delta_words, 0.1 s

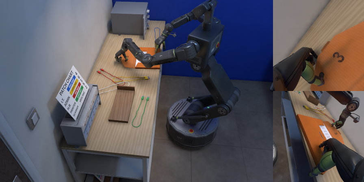R 171 1320 1931, -3 100 -3, -82 -4 -57, 66, tips 15 -11 123, 15 96 126, 6 44 74, -10 40 66, -22 39 59. L -177 1335 1797, 14 98 -14, 93 -18 -31, 37, tips 15 -11 113, 15 -82 114, 6 -44 74, -10 -41 66, -22 -39 60. Base. Camera 1351, -2 69 72, 100 4 0

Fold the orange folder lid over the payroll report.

R right 2 down 9 away 1 tipaway 1 tipright 2 close 3t500500500i501495501m500500500r500500500l500500500 L left 8 up 2 away 18 ccw 1 tipleft 2 close 9t500492498i501508498m500500498r500500498l501500498 B500500500
